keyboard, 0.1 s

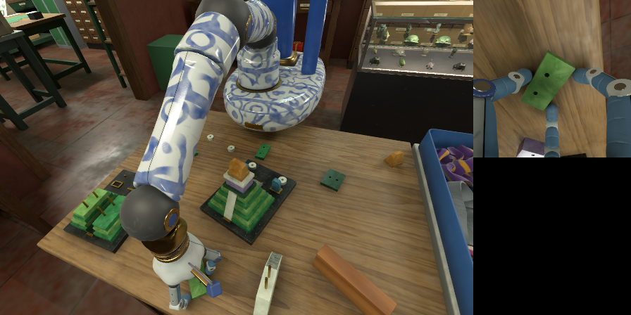R -131 503 169, 1 100 1, -93 1 -35, 60, tips 0 -38 147, 33 19 147, -33 19 147. Base. Camera 1318, -5 69 72, 100 7 0

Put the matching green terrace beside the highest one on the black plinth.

> x9 thumb 0 1 0 index -1 -1 0 middle 1 0 0
